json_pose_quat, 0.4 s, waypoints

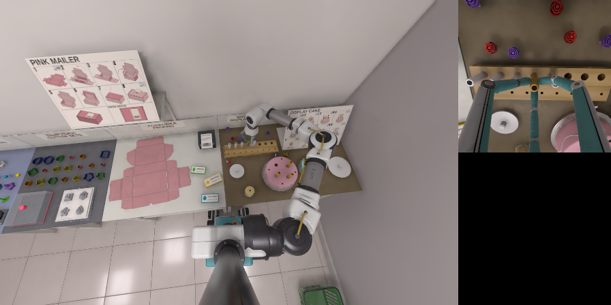R 598 -154 81, 1 0 -100, -41 -91 -1, 15, tips 0 -14 199, 12 7 199, -12 6 199. Base. Camera 50 -9 1108, 42 -1 -91, -3 -100 0
{"arm": {"position": [0.598, -0.154, 0.081], "rotation": [0.002, -0.978, 0.207, -0.002], "gripper": 0.015, "thumb": [0.000, -0.014, 0.199], "index": [0.012, 0.007, 0.199], "middle": [-0.012, 0.006, 0.199]}, "base": [0.000, 0.000, 0.000]}

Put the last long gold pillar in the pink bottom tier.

{"arm": {"position": [0.598, -0.154, 0.082], "gripper": 0.000, "thumb": [0.000, 0.000, 0.193], "index": [-0.007, -0.004, 0.190], "middle": [0.007, -0.004, 0.190]}}
